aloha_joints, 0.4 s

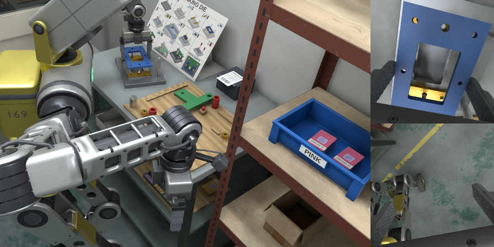R joints 25 120 -10 125 122 -88 25, 276 -375 317, 0 0 -100, 0 -100 0, 110. L joints 75 102 -95 92 92 -71 89, 273 588 91, 0 0 -100, 99 16 1, 100. Torso joints 390. Base. Camera 153 -895 985, 19 74 -65, 98 -16 10
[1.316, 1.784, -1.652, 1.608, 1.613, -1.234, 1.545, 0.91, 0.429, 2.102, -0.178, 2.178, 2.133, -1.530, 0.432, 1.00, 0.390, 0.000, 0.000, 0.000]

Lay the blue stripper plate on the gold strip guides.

[1.301, 1.770, -1.667, 1.597, 1.611, -1.211, 1.549, 0.81, 0.433, 2.101, -0.184, 2.178, 2.132, -1.529, 0.430, 1.00, 0.390, 0.000, 0.000, 0.000]
